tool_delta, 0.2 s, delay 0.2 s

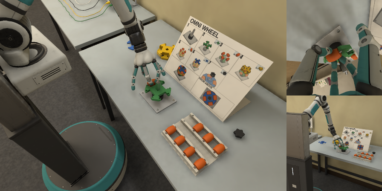R 10 637 612, 28 82 -49, 45 -57 -69, 29, tips 0 -23 147, 89 -29 145, 13 18 147, -13 18 146, -90 -29 145. Base. Camera 711, -4 77 63, 100 5 0

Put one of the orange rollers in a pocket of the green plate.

R500498504500500500485t500509496i500500500m495494497r504493497l500500500
